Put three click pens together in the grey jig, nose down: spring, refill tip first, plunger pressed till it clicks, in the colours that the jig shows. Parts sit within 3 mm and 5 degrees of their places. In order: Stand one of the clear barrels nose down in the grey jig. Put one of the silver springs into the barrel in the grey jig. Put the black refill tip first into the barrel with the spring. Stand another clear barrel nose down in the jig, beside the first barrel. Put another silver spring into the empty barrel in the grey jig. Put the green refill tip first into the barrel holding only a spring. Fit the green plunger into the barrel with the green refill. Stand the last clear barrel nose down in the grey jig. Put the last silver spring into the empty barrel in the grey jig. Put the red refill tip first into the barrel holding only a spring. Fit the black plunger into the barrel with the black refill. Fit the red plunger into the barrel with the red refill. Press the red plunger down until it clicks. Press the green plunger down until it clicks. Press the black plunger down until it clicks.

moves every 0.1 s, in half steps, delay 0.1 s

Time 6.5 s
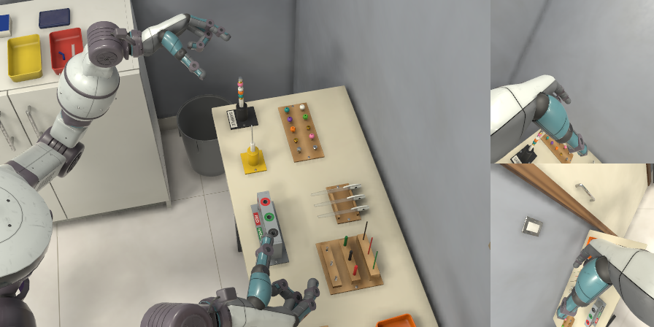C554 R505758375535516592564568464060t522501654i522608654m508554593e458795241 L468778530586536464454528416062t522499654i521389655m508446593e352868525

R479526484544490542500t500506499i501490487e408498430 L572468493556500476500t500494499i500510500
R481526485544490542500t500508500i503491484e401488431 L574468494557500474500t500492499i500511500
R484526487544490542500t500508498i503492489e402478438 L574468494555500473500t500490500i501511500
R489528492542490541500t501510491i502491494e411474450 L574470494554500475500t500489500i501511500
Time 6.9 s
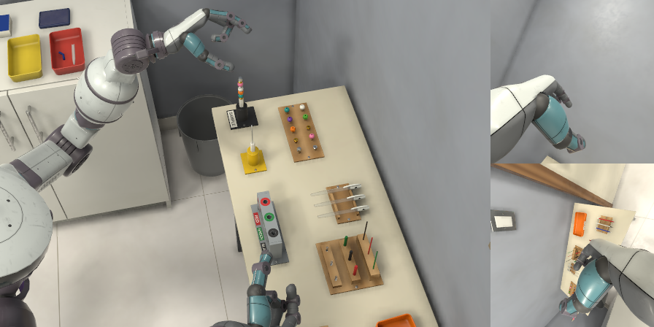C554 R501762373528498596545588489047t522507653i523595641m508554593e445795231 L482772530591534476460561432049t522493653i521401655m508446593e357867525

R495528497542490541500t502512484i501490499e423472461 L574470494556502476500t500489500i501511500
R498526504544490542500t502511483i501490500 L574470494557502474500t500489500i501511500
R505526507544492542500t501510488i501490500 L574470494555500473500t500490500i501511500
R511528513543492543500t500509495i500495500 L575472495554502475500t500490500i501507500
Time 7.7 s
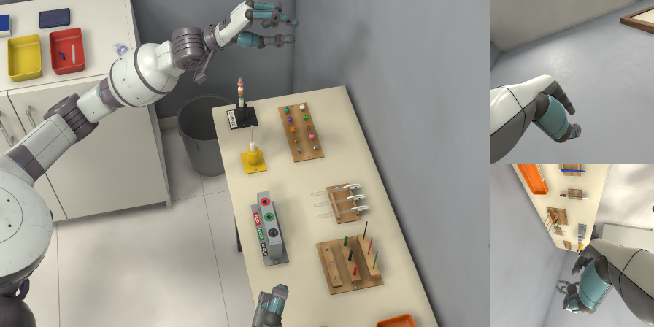C554 R503771375530459586489588546012t524533634i526576636m509554593e429791222 L512759527599514495486599499013t522467653i523423655m509446593e363845538

R528524529529498531500t500499499i500498499m500500499 L554500497542508489500t500501500i500501500m499500500e503382540
R527526530526498532500t500498500i500500499m500500499 L549506497540508492500t500499500m500500501e516406525
R527528535524502536500t500500499i500501500m500500501 L550520491541512499500t500498500i499500500m501500500e528418515
R530534541524506540500t500504500i500501500m500500501 L552536487545516506500t500494499i500505499m501500498e533420511
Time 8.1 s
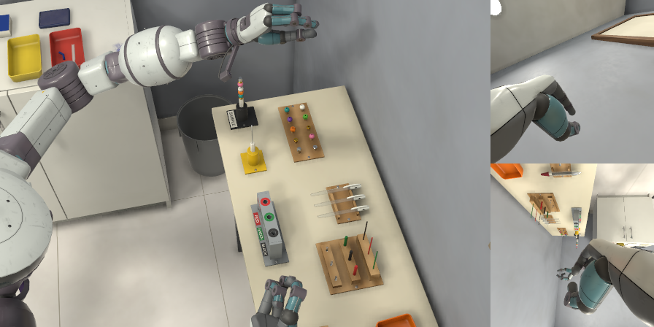C554 R510776381541449576468570564009t524535633i527575635m509554592e439800227 L524759526600506493496595532007t522463653i524424655m508446593e366819546

R527540546524508545500t500505500 L550558484544520515500t500498500i500499500m500500499e536428505
R527546551519512549500t500501499i500498499m500500499 L542580477537522529500t500498500i500501500e529428504
R525548550515514549500t500499500i500500501m500500499 L530588473530522537500t500501501i500497501m500500501e520422504
R518538542510514541500t501500500i500500501 L517574477521518536500t500500501m500500501
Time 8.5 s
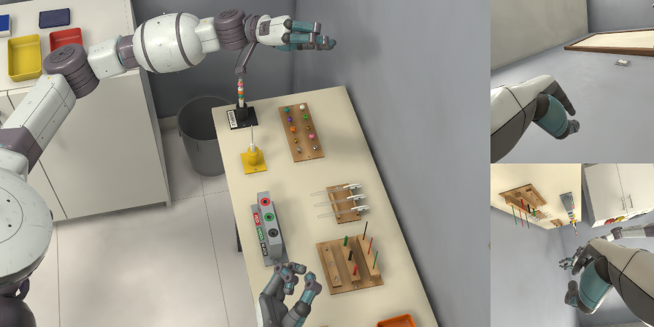C554 R517785391561455565454546576005t524539633i527575635m509554593e449807234 L534772521596522483492581558003t522459653i524426655m509446592e372805547

R513532532505510532500t500503499i500498499m500500499 L510554481515514531500
R509526525501510528500t500502500i500500499m500500501 L509542480511510526500t500499500
R511530526501510528500i500501500m500500501e530464521 L510544478513510527500
R515536535500514538500i500501501e540470531 L514556469515514535500
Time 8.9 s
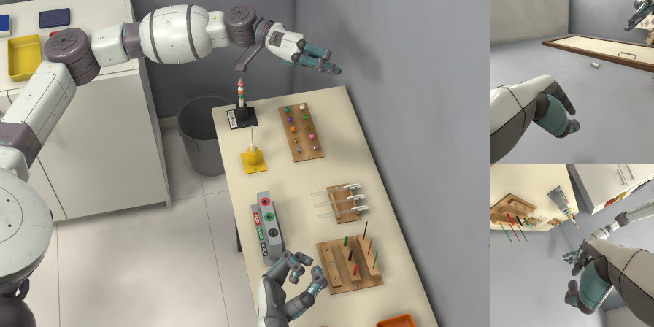C554 R520791396574466558451532581003t524541632i527575634m509554592e454804237 L535784518589540478483572567004t522460654i524424655m509446593e375798547

R517552548499518549500e553480544 L519568460518518546500
R521560554498520555500e563476556 L521576452522518553500
R522560557497522557500 L521574452523518555500
R523558555497522557500 L519574451522516557500
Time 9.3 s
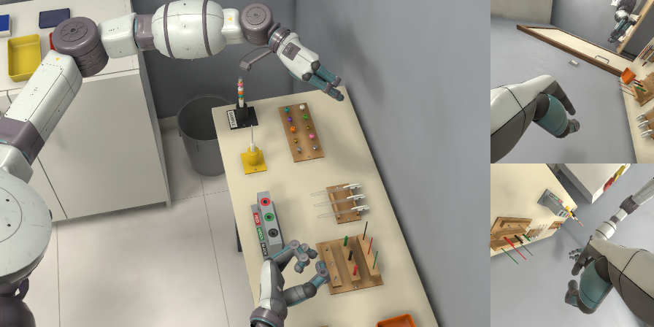C554 R524801405587490549453517587004t524541633i527576635m509554593e464799246 L538798510571566476473557577004t522459654i524424655m509446593e384785544

R523556555497522557500 L520568450520516556500
R524560556498522555500 L519570447522516557500
R525562554496522554500 L522572446522516557500
R526574548496518546500e547496568 L523574444522514557500
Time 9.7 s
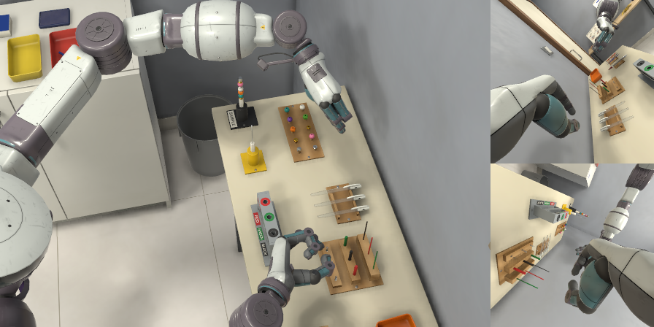C554 R530817417589531533466500594004t524541633i527576635m509554593e480796265 L541816499532593482465529589004t522459654i524424655m509446593e410773529

R523584537499514536500 L523580444520514556500
R519594524499508522500 L522586451517514548500
R517594511499504511500 L522594459514512537500
R513588505 L517596477508506523500
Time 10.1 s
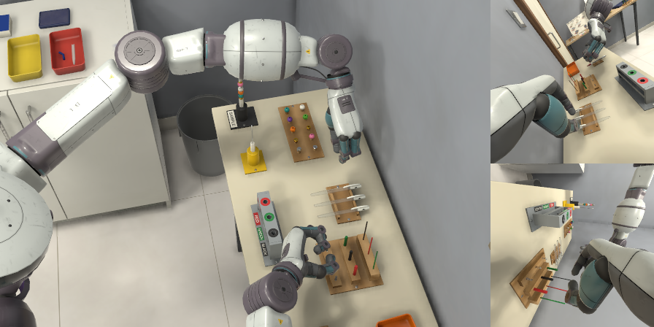C554 R534833423583550525474495597004t524541633i527576635m509554593e484799273 L543830490499600492466507594004t522459654i524424655m509446593e429774513

R507580504e497546505 L514588491504502509500
R506560501 L508566502
R504538502 L504542500
R501520498 L502522501
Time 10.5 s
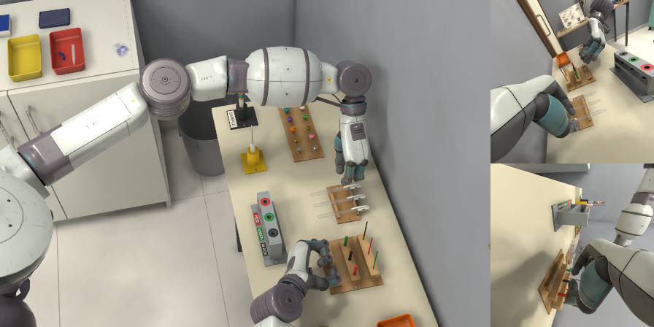C554 R537850424582551524475495597004t524541633i527576635m509554593e484809274 L546849488488599496469500595004t522459654i524424655m509446593e439784503

R500506500502500501500
R500500500
hold
hold
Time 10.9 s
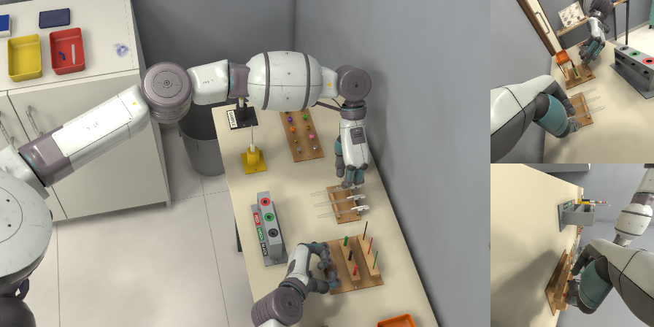C554 R537852424582551524475494597004t524541633i527576635m509554593e484810274 L546850488489599496469500595004t522459654i524424655m509446593e439785503

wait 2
L500506496
L501514494
L502522492501500503500
L502524492
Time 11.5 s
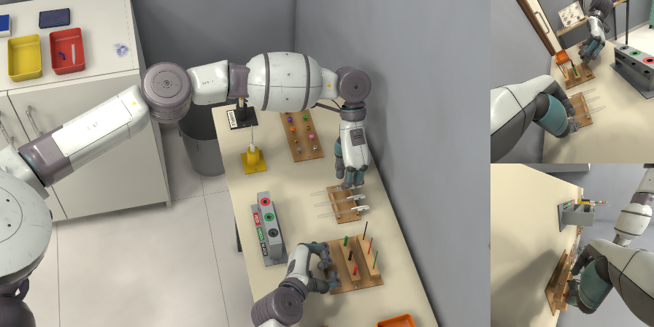C554 R537852424582551524475494597004t524541633i527576635m509554593e484810274 L546852487489599496469500595004t522459654i524424655m509446593e440786502

L500522491
L499518493
L500510496
L501504498
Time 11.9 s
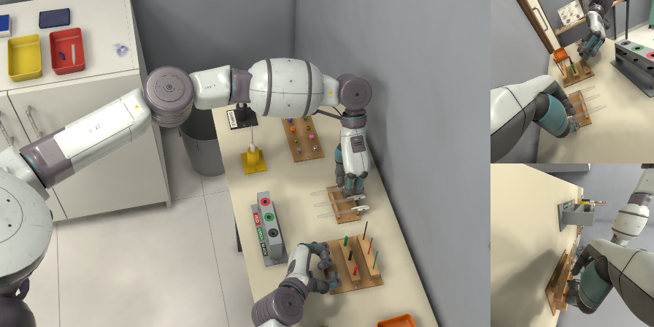C554 R537852424582551524475494597004t524541633i527576635m509554593e484810274 L546856486487599497469499595004t522459654i524424655m509446593e440788502

hold
hold
Lt500497500i500503500
Lt499494500i500506500
hold
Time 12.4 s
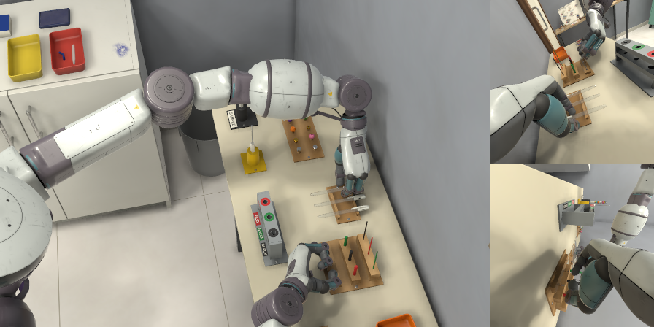C554 R537852424582551524475494597004t524541633i527576635m509554593e484810274 L546857485488599497469499595002t522458654i524425655m509446593e440788502

Lt500494500i500501500
Lt501498499i501504499
L499490502t501497499i501506499m500500498
L500478500501500498500m500500497
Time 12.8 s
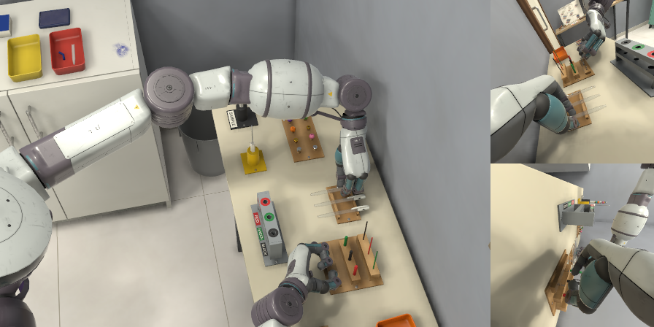C554 R537852424582551524475494597004t524541633i527576635m509554593e484810274 L546856485488599496469499595000t521454654i524427656m509446592e440788502

L497458501500502491500t500498499m500500496
L491442500499504481500t500497499e459450546
L485420499498506470500i500502499
L478404495498508461500m500500499
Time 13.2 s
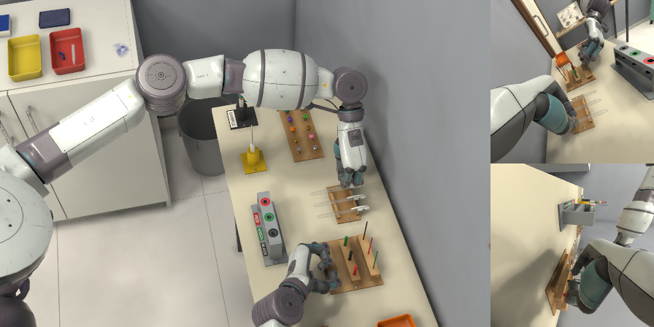C554 R537852424582551524475494597004t524541633i527576635m509554593e484810274 L545845485499600497471503596000t522451653i525433655m509446589e433779510

L463404485499510452500
L448416470498512444500
L433436455497514442500
L423452445497514442500
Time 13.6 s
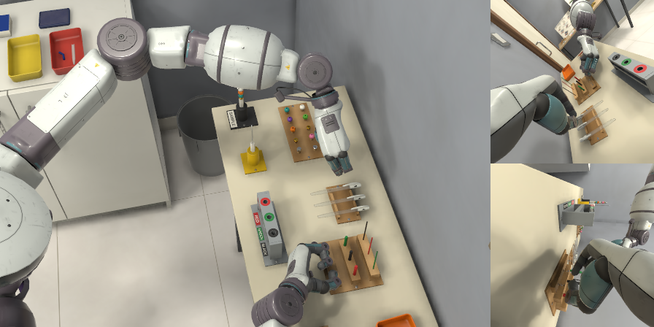C554 R537852424582551525475494597004t524541633i527576635m509554593e484810274 L538828480535594496482511598000t522451653i525433654m509446588e409771529

L418468438497514442500
L416474432495514441500
L413480430495514441500
L413482430497514442500
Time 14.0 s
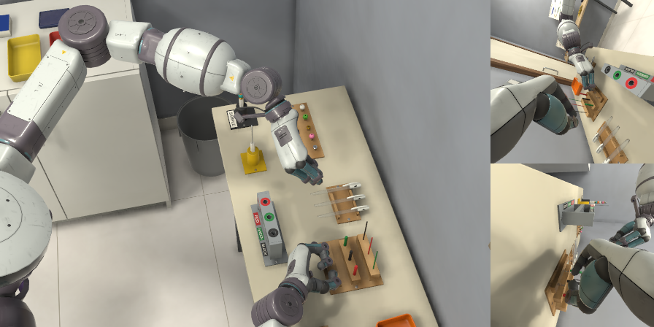C554 R537852424582551525475494597004t524541633i527576635m509554593e484810274 L522821466569572490496517599000t522451653i525433654m509446588e385777543

L414482431497516442500
L419484431497516442500
L427488441497514446500
L437492448498512453500e446582512
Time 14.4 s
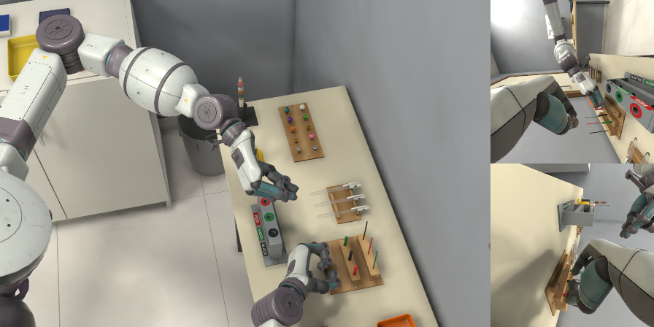C554 R537852424582551524475494597004t524541633i527576635m509554593e484810274 L506816452590540482512516598000t522451653i525433654m509446588e368792548

L451504460498510461500e459582505
L463516467499508468500e470584500
L476524478498506474500e478586495
L484526487499504481500
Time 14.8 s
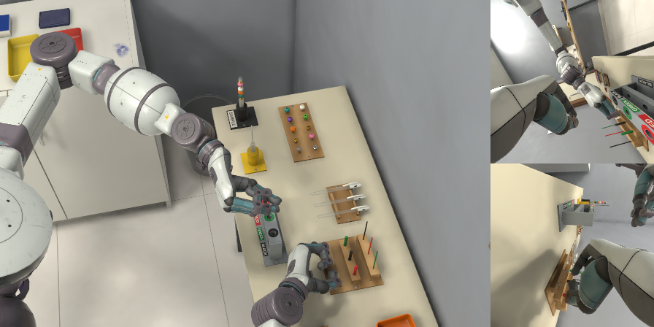C554 R537852424582551524475494597004t524541633i527576635m509554593e484810274 L498817445596518477521512597000t522451653i525433654m509446588e361807549

L492518494499504488500
hold
hold
L500500500
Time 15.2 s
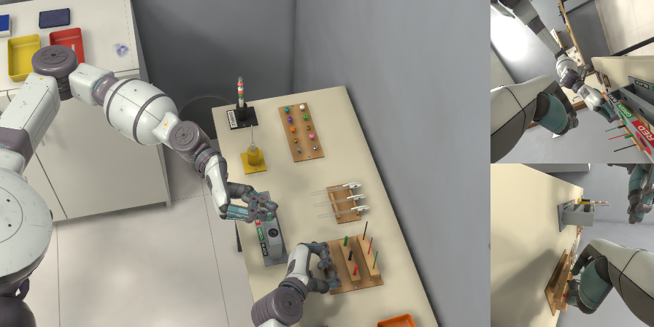C554 R537852424582551524475494597004t524541633i527576635m509554593e484810274 L497819444596513476523511597000t522451653i525433654m509446588e360814548

hold
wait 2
L508500506499498506500i500501500
L517500514498496512500t500502500i500497500m500500502
L533502527497492523500t500506500i499493500m500500504e520450504
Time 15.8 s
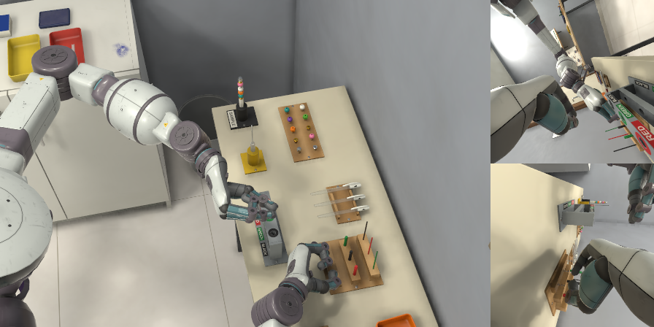C554 R537852424582551524475494597004t524541633i527576635m509554593e484810274 L498819445596516476522512597000t522451653i525433655m509446588e361811548

L545504538495490534500t500508500i499492500m500500504e530436503
L559504550494486545500t500506501m500500503e544424499
L569506557492484553500e553420494
L574506560492482557500e563414488
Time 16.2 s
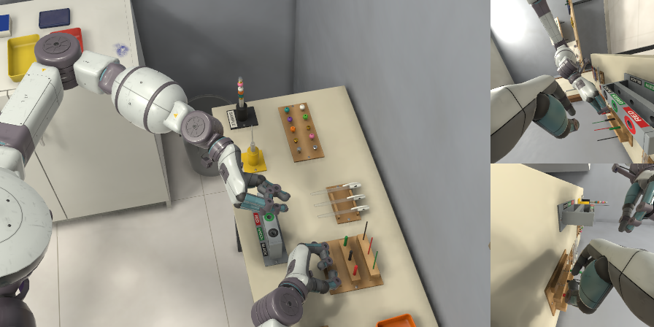C554 R537852424582551524475494597004t524541633i527576635m509554593e484810274 L506821452592534481513519597002t522458653i524425655m509446592e366802549

L577504564494482558500e569412482
L579506565494482558500e580418473
L580506566493482560500
L581510564493482560500
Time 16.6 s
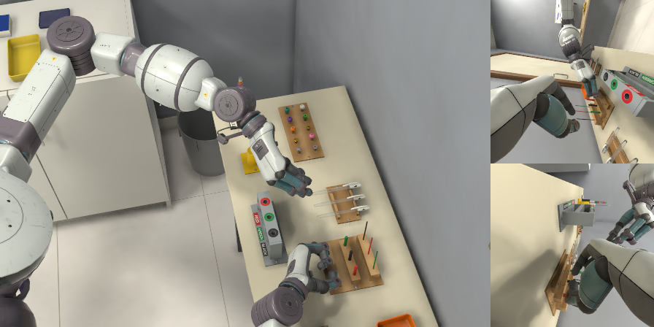C554 R537852424582551524475494597004t524541633i527576635m509554593e484810274 L523824467570570489489526596004t522459654i524425655m509446593e385783543

L580512563494482558500
L576522557497484557500
L571532549499488556500
L562552538503496554500
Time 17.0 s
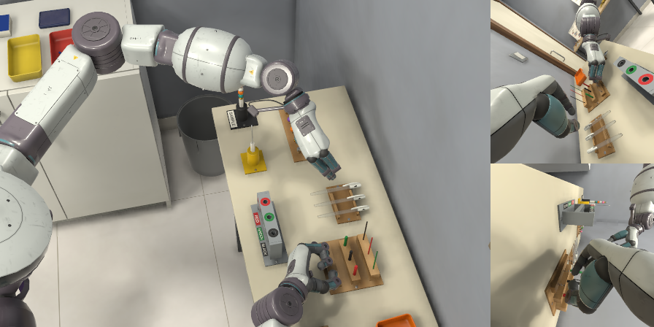C554 R537852424582551524475495597004t524541633i527576635m509554593e484810274 L537828480537593491469521593004t522459654i524425655m509446593e407776531

L552566526504502552500
L540580515506506548500
L531582505509510543500
L519570499508510532500
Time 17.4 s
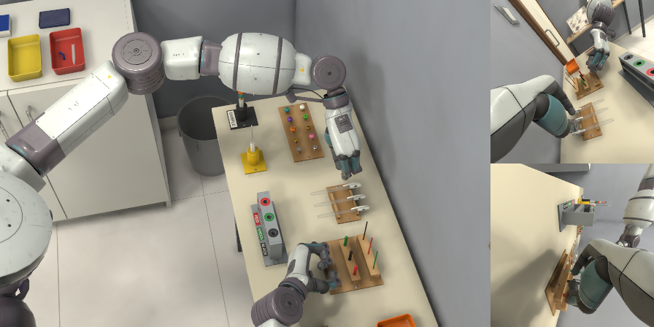C554 R537852424582551524475495597004t524541633i527576635m509554593e484810274 L546841486502600493465507594004t522459654i524425655m509446593e432781511

L512548495505508521500
L503526499503504511500
hold
hold
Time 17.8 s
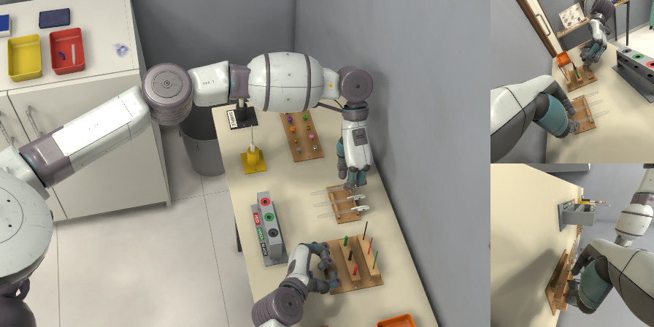C554 R537852424582551524475494597004t524541633i527576635m509554593e484810274 L547850486488599496469500595004t522459654i524425655m509446593e440786502

hold
hold
hold
hold
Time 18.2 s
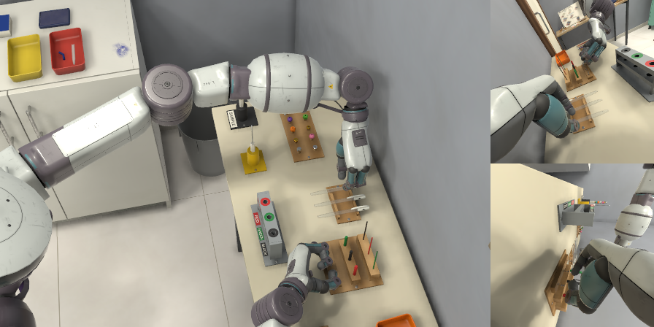C554 R537852424582551524475494597004t524541633i527576635m509554593e484810274 L547850486488599496469500595004t522459654i524425655m509446593e440786502

L500508500
L500516500
L500526500
L500528500
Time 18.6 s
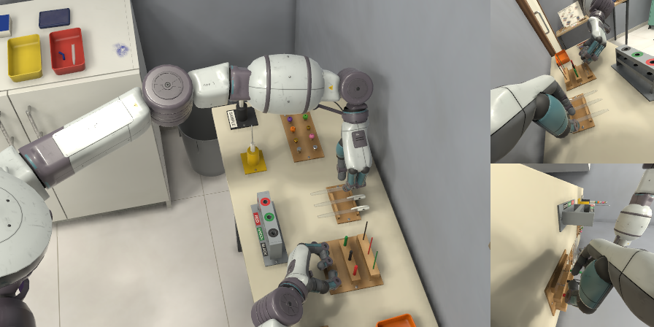C554 R537852424582551524475494597004t524541633i527576635m509554593e484810274 L547851486489599496469500595004t522459654i524425655m509446593e440787502

L500526500
L500522500
hold
hold
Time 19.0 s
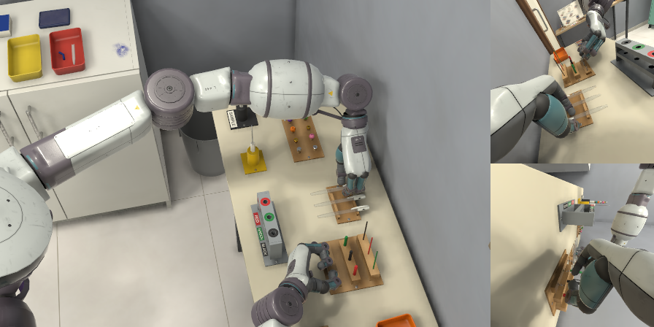C554 R537852424582551524475494597004t524541633i527576635m509554593e484810274 L547857486488599496469500595004t522459654i524425655m509446593e441790501

hold
L500500500
Lt500496499
Lt500493500i501504501
Lt500494500
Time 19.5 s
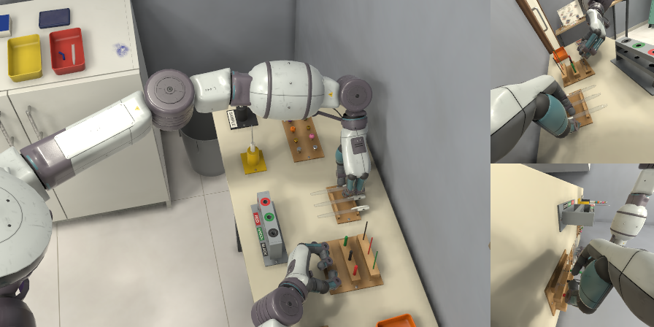C554 R537852424582551524475494597004t524541633i527576635m509554593e484810274 L547857486489599496469500595003t522459653i524425655m509446593e441790501

Lt500495500i501505500
Lt500498499i500504499
Lm500500498
Lm500500497
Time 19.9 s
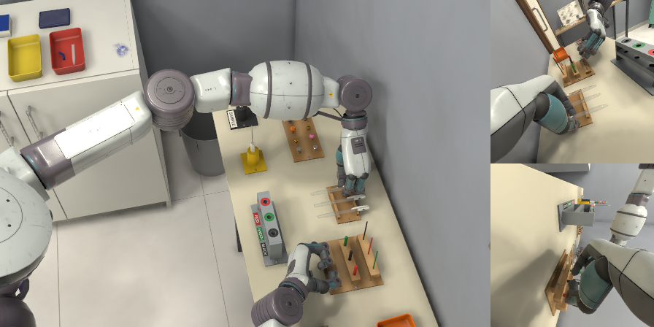C554 R537852424582551524475494597004t524541633i527576635m509554593e484810274 L547857486489599496469500595000t521455654i524427656m509446593e441790501

Lm500500496
hold
hold
hold
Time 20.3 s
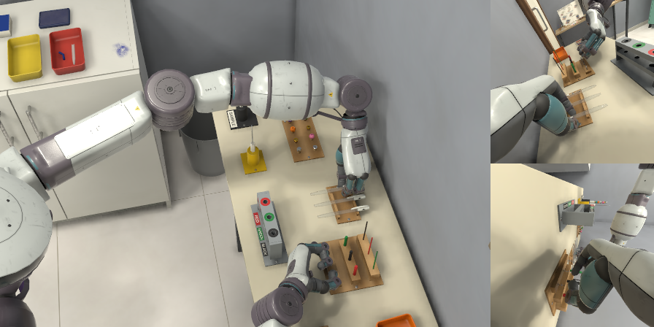C554 R537852424582551524475494597004t524541633i527576635m509554593e484810274 L547857486489599496469500595000t521455653i524427656m509446589e441790501

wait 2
L500498500
L500490500
L500478500501500498500
L496460500500502491500
L491442500501504482500
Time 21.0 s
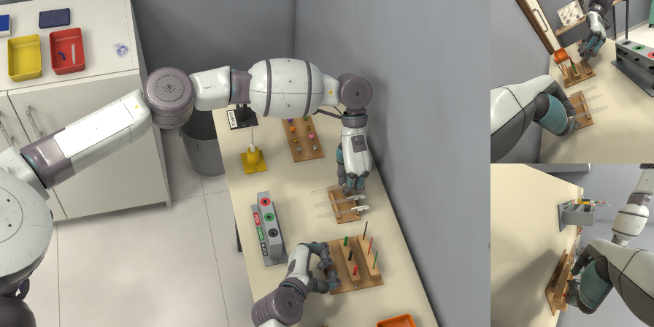C554 R537852424582551524475494597004t524541633i527576635m509554593e484810274 L547853485491600497470500595000t521455653i524427656m509446589e439787503

L484420500500506470500e432442572
L478404495498508461500e414436583
L464404483497510451500
L448416470495512445500
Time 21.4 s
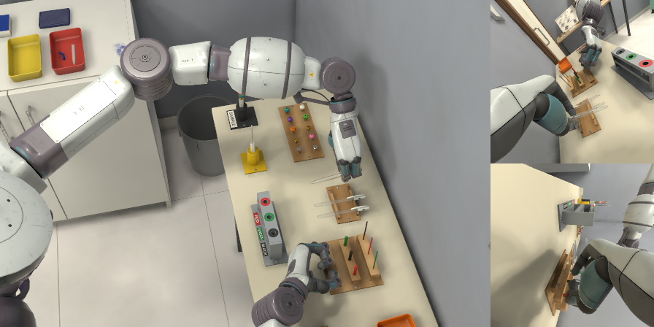C554 R537852424582551525475494597004t524541633i527576635m509554593e484810274 L545838485512599497475506597000t521455653i524427656m509446589e428778515

L432434457497514442500
L424452448497514442500
L418468438495514441500
L416478432495514441500
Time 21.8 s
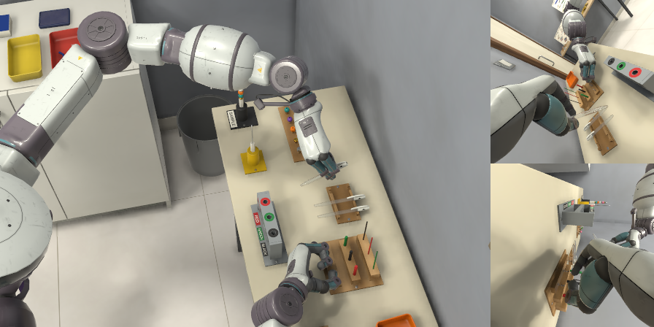C554 R536852424582551525475494597004t524541633i527576635m509554593e484810274 L531824473554584493490515598000t521455653i524427656m509446589e396776537

L414482431495514441500
L413482433497514442500
L413484433497514442500
L418484433497514442500
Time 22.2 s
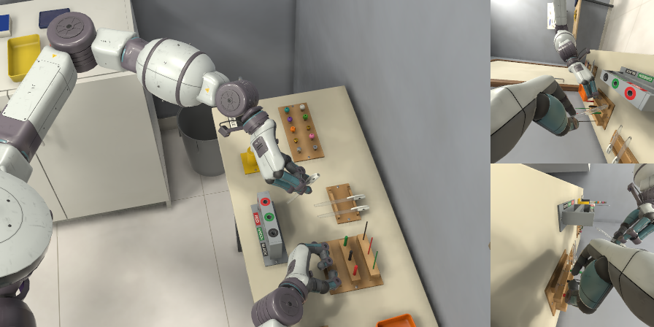C554 R537852424582551525475494597004t524541633i527576635m509554593e484810274 L517819461579560487503517599000t521455653i524427656m509446589e380784545

L428488439497514446500
L439492449498512453500e448582508
L451506460497510462500e457578504
L462516469497508467500e467584498
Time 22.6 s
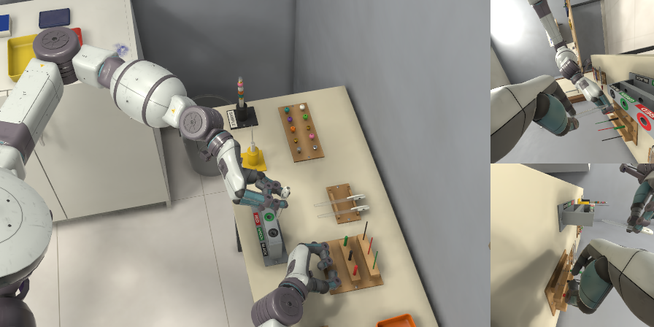C554 R537852424582551524475494597004t524541633i527576635m509554593e484810274 L502815448594526479518514597000t521455653i524427656m509446589e364802549

L476526478498506474500
L486528488499504481500
L494518494499504488500
L496508498
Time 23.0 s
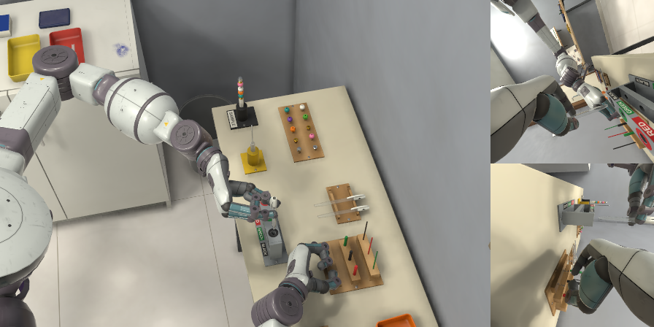C554 R537852424582552524475494597004t524541633i527576635m509554593e484810274 L498819445596513476523511597000t521455653i524427656m509446589e360816548

hold
hold
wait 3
R501502498 L499508497
R502506496 L500514496498500499500
